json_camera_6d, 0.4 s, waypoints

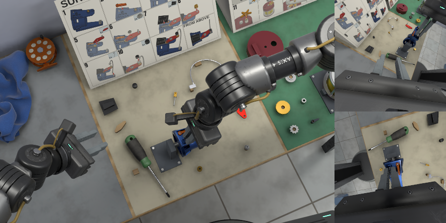R 56 65 1266, -25 41 88, -39 -87 29, 7. L -169 69 1199, 54 -22 81, 66 72 -24, 30. Base. Camera 1372, -1 -31 -95
{"right": {"position": [0.056, 0.065, 1.266], "rotation": [-0.886, 0.270, -0.377, -0.391, -0.872, 0.293], "gripper": 0.007}, "left": {"position": [-0.169, 0.069, 1.199], "rotation": [0.530, -0.662, -0.530, 0.658, 0.716, -0.236], "gripper": 0.030}, "base": [0.000, 0.000, 0.000]}

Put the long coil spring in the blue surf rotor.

{"right": {"position": [0.055, 0.065, 1.266], "rotation": [-0.886, 0.270, -0.377, -0.391, -0.872, 0.294], "gripper": 0.022}, "left": {"position": [-0.169, 0.069, 1.199], "rotation": [0.530, -0.662, -0.530, 0.658, 0.716, -0.236], "gripper": 0.030}, "base": [0.000, 0.000, 0.000]}
